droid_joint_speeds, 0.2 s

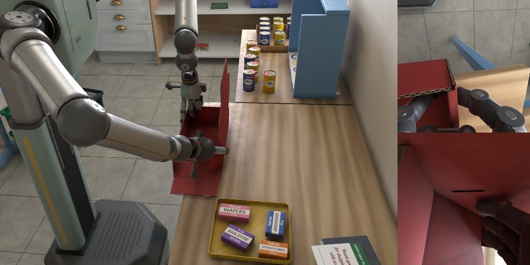R joints 74 48 -124 100 7 1 -35, 537 -78 836, 38 73 -57, -92 35 -17, 49, tips 0 -37 145, 23 22 143, 0 30 147, -23 30 147. L joints 97 14 -126 108 -69 -5 83, 440 137 857, 4 23 -97, 14 96 24, 8, tips 0 -3 137, 23 -98 133, 0 -28 151, -23 19 89. Torso joints 778. Base. Camera 646 -1095 1642, -13 80 -58, 99 12 -5

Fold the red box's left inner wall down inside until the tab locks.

[0.00, 0.00, 0.00, -0.01, 0.00, 0.01, 0.01, 0.63, 0.000, 0.000, 0.000, 0.000, 0.000, 0.000, 0.000, 0.000, 0.000, 0.000, 0.000, 0.000, -0.05, -0.01, -0.02, -0.05, 0.03, -0.03, -0.03, 1.00, 0.000, 0.000, 0.000, 0.000, 0.000, 0.000, 0.000, 0.000, 0.000, 0.000, 0.000, 0.000, -0.001, 0.000, 0.000, 0.00]
